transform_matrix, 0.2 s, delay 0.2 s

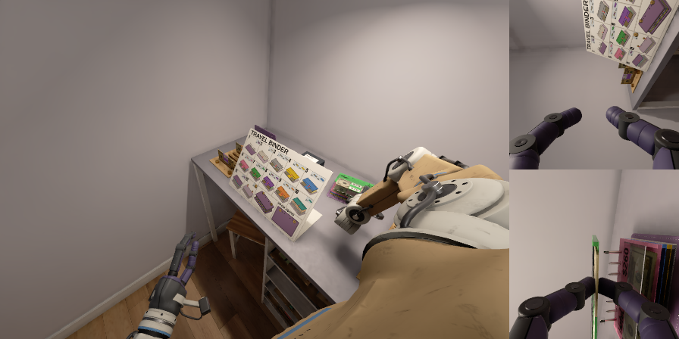R 207 -770 90, 15 -97 -20, -4 19 -98, 0, tips 0 -5 145, 0 8 145. L 371 -106 230, 66 -75 0, 0 0 -100, 24, tips 0 20 146, 0 -20 147. Base. Head -40 39. Camera 79 -59 669, 59 -50 -63, -65 -76 0
right matrix: -0.987 -0.044 0.153 0.207 -0.159 0.195 -0.968 -0.770 0.013 -0.980 -0.199 0.090; gripper: 0.000; thumb: 0.000 -0.005 0.145; index: 0.000 0.008 0.145
left matrix: -0.751 -0.002 0.661 0.371 -0.661 -0.003 -0.751 -0.106 0.003 -1.000 0.001 0.230; gripper: 0.024; thumb: 0.000 0.020 0.146; index: 0.000 -0.020 0.147
base: 0.000 0.000 0.000
head: -0.701 0.681

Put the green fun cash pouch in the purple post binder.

right matrix: -0.986 -0.037 0.163 0.209 -0.167 0.211 -0.963 -0.770 0.001 -0.977 -0.214 0.083; thumb: 0.000 0.023 0.125; index: 0.000 -0.033 0.114
left matrix: -0.751 0.001 0.660 0.371 -0.660 -0.001 -0.751 -0.105 0.000 -1.000 0.001 0.230; thumb: 0.000 0.021 0.146; index: 0.000 -0.021 0.146
head: -0.699 0.681
